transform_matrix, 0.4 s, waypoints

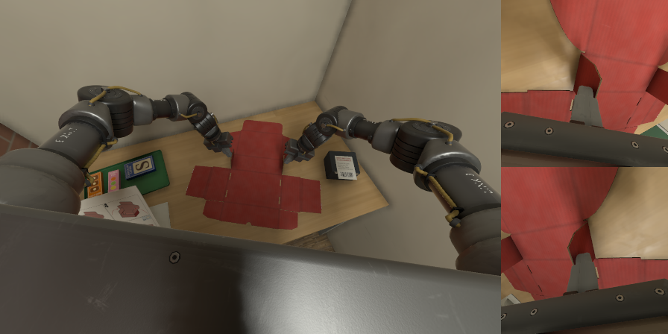R 571 -92 853, 0 36 -93, -1 -93 -36, 0. L 571 169 854, 0 -37 -93, 0 -93 37, 0. Base. Head 8 60. Camera 118 9 1564, 49 7 -87, 14 -99 0
right matrix: 1.000 -0.006 -0.001 0.571 -0.005 -0.932 0.362 -0.092 -0.003 -0.362 -0.932 0.853; gripper: 0.000
left matrix: 1.000 -0.005 -0.004 0.571 -0.006 -0.930 -0.368 0.169 -0.002 0.368 -0.930 0.854; gripper: 0.000
base: 0.000 0.000 0.000
head: 0.136 1.053

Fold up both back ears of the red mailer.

right matrix: 1.000 0.000 0.004 0.571 -0.002 -0.907 0.420 -0.051 0.004 -0.420 -0.907 0.829
left matrix: 1.000 -0.005 -0.005 0.571 -0.006 -0.905 -0.425 0.129 -0.002 0.425 -0.905 0.829
base: 0.000 0.000 0.001
